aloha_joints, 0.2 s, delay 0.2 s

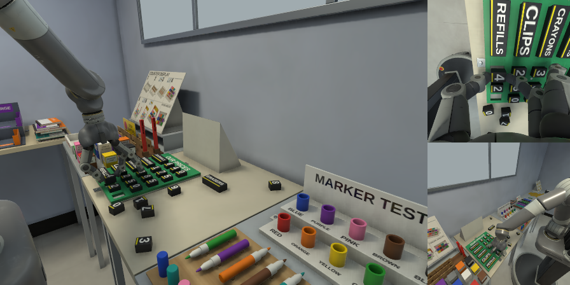R joints -72 28 -29 113 3 47 30, 413 359 905, 8 -1 -100, 99 -13 8, 29, tips 0 -28 175, 30 108 170, 0 25 178, -30 95 176. Torso joints 729. Base. Camera 152 -437 1253, 64 70 -32, 73 -68 -3
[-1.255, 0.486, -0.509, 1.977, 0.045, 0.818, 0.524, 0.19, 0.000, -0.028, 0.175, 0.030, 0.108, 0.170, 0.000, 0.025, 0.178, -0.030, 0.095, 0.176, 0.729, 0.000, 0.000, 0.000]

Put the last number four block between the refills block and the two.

[-1.252, 0.496, -0.501, 1.975, 0.052, 0.808, 0.521, 0.10, 0.000, -0.023, 0.174, 0.030, 0.109, 0.169, 0.000, 0.016, 0.175, -0.030, 0.095, 0.176, 0.729, 0.000, 0.000, 0.000]
